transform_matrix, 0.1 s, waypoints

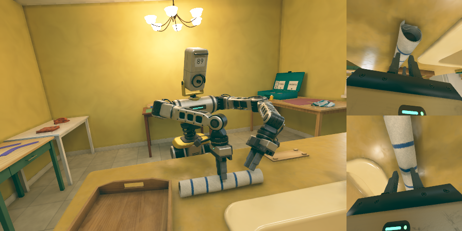R 590 -122 64, 13 -2 -99, -98 16 -13, 32. L 596 4 72, 5 -58 -81, 99 -7 11, 22. Base. Camera 1116 -434 453, -94 25 -22, 27 96 -9
right matrix: -0.159 -0.978 0.132 0.590 -0.987 0.157 -0.021 -0.122 -0.001 -0.134 -0.991 0.064; gripper: 0.032
left matrix: 0.124 0.991 0.050 0.596 0.809 -0.072 -0.583 0.004 -0.574 0.113 -0.811 0.072; gripper: 0.022
base: 0.000 0.000 0.000

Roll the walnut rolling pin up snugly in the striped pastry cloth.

right matrix: -0.157 -0.977 0.141 0.602 -0.988 0.156 -0.018 -0.125 -0.005 -0.142 -0.990 0.061
left matrix: 0.134 0.990 0.045 0.598 0.812 -0.083 -0.578 0.004 -0.569 0.114 -0.815 0.065
